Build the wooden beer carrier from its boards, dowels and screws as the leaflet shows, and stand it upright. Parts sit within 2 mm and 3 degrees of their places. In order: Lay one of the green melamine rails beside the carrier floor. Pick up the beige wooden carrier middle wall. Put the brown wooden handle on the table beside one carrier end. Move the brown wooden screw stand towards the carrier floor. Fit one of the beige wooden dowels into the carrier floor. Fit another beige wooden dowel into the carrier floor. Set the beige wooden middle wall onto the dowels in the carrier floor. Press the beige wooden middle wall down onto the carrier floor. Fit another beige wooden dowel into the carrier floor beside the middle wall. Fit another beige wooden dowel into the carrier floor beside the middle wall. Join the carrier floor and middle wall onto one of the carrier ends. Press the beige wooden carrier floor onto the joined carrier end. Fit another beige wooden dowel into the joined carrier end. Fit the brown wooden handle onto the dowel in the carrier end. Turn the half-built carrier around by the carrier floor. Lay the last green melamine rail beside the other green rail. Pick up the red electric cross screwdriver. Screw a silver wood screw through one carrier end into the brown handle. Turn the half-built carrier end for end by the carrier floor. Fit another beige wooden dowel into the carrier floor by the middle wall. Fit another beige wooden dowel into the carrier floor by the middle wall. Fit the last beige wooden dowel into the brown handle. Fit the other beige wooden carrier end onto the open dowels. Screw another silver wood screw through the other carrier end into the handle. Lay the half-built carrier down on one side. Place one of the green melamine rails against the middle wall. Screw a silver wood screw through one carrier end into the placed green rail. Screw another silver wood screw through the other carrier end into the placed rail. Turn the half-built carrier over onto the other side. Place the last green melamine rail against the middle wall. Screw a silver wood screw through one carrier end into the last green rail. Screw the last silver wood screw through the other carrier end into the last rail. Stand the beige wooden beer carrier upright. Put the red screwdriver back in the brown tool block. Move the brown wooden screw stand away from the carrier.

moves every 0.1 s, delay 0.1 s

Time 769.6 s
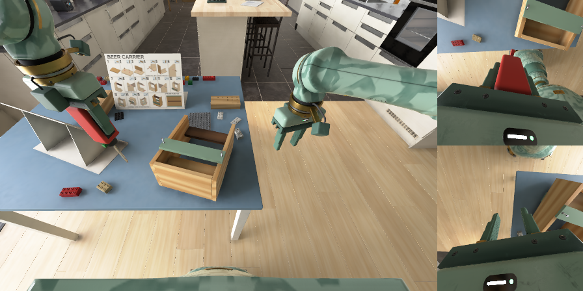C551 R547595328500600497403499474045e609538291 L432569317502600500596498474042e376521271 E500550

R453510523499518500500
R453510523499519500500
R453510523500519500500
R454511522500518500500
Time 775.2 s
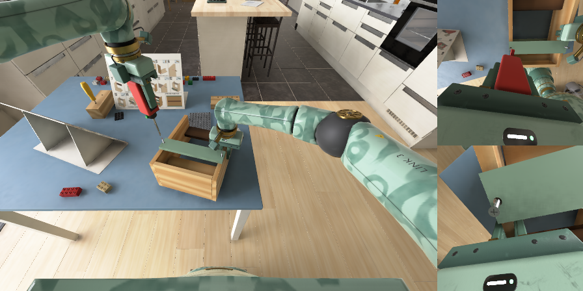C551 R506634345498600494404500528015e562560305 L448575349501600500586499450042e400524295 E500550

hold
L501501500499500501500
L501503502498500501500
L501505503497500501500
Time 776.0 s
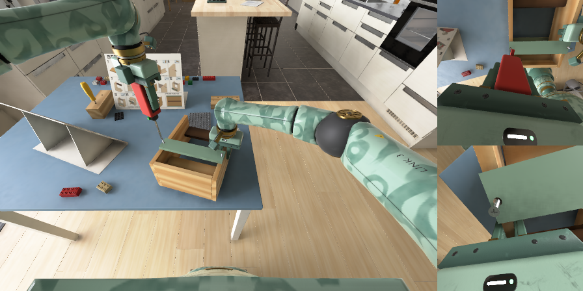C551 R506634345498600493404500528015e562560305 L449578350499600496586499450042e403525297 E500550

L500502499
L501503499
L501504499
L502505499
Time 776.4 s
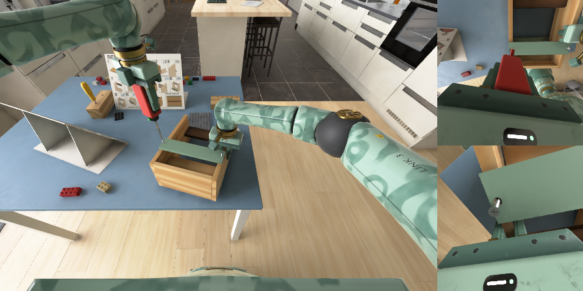C551 R506634345498600494404500528015e562560305 L449578350499600496586499450042e403526297 E500550

hold
L501504499
hold
hold
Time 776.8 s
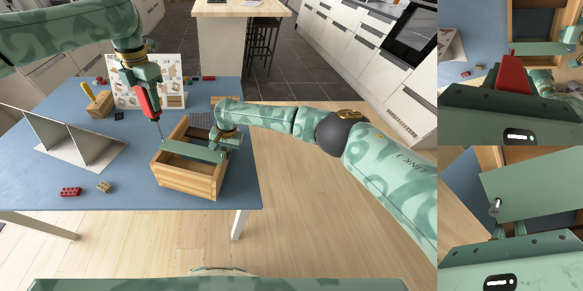C551 R506634345498600494404500528015e562560305 L450579350499600496587499450042e403526298 E500550

L499505499
hold
L500505499
hold
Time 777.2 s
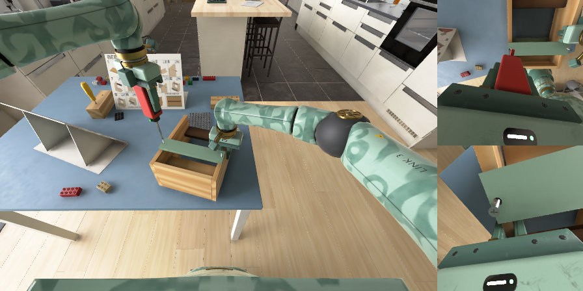C551 R506634345498600494404500528015e562560305 L450579350499600496587499450042e403526298 E500550

hold
L499505500
L499505499
hold
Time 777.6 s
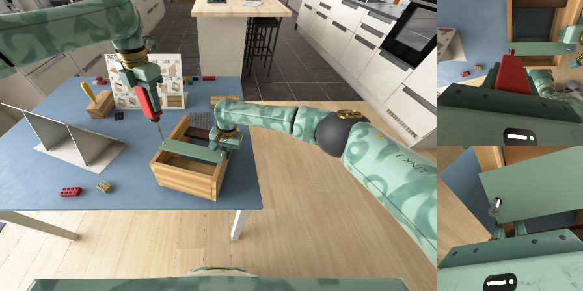C551 R506634345498600494404500528015e562560305 L450579350499600496587499450042e403526298 E500550

hold
hold
hold
L500505500
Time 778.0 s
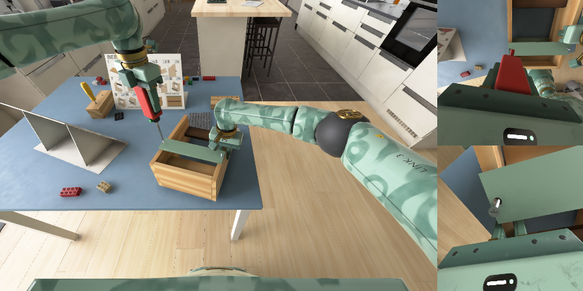C551 R506634345498600494404500528015e562560305 L450579350499600496587499450042e403527297 E500550

hold
L500506499
hold
L499506499
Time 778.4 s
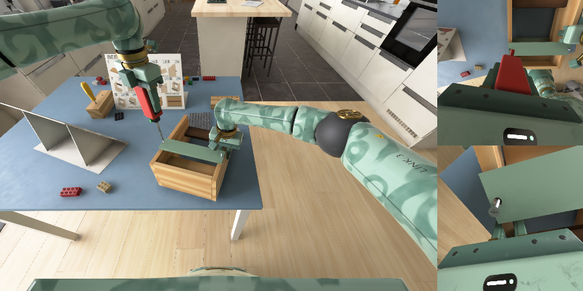C551 R506634345498600494404500528015e562560305 L450580350499600496587499450042e403527298 E500550

L499506500
L499507500
hold
hold
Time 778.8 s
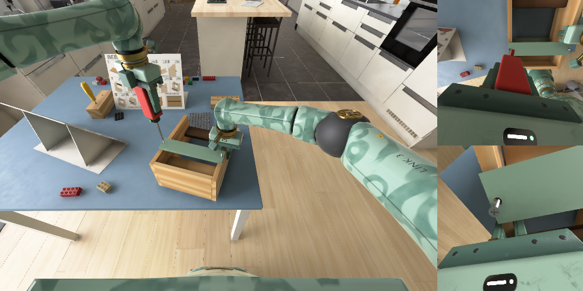C551 R506634345498600494404500528015e562560305 L450580350499600496587499450042e403527298 E500550

hold
L500507499
L500508499
L499509499
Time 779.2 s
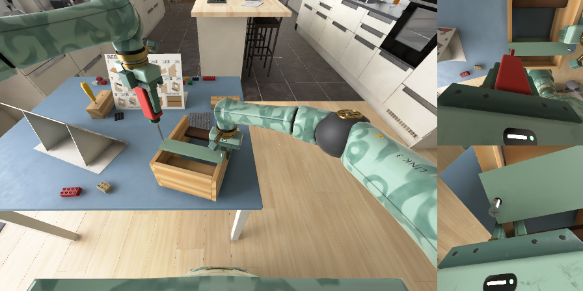C551 R506634345498600494404500528015e562560305 L450580350499600496587499450042e403527298 E500550

L499510500
L499510500
L500511500
hold
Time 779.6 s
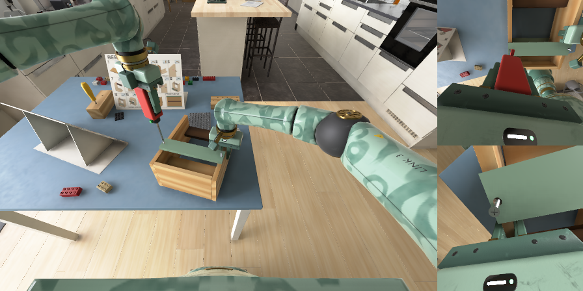C551 R506634345498600494404500528015e562560305 L449580350499600496587499450042e403527298 E500550

L499512499
hold
hold
hold
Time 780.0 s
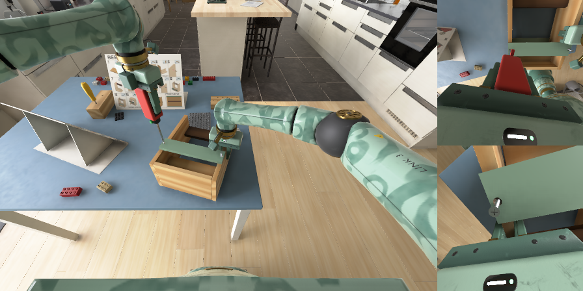C551 R506634345498600494404500528015e562560305 L449581350499600496587499451042e403527298 E500550

L500511500
hold
L499511500
L499511500
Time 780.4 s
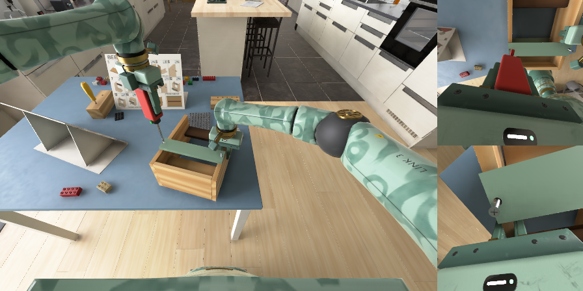C551 R506634345498600494404500528015e562560305 L450581350499600496587499451042e403527298 E500550

hold
hold
L499511499
hold
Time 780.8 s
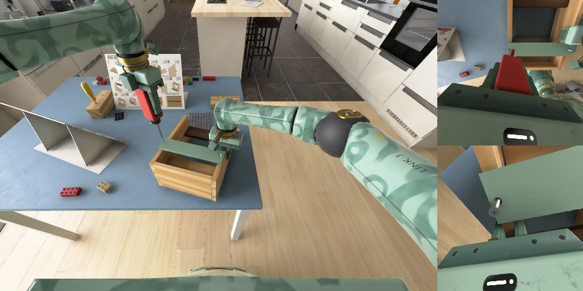C551 R506634345498600494404500528015e562560305 L449581350499600496587499451042e403528298 E500550

L499511500
L500511500
L500511500
hold
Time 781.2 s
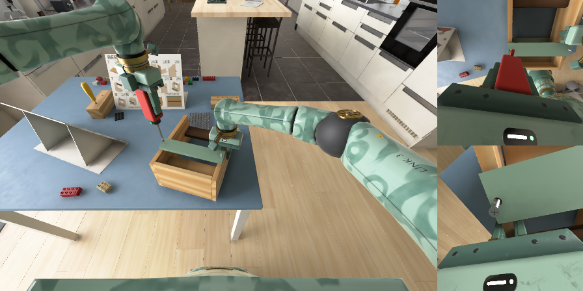C551 R506634345498600494404500528015e562560305 L450582350499600496587499451042e403528298 E500550

L499511500
hold
L499511499
hold
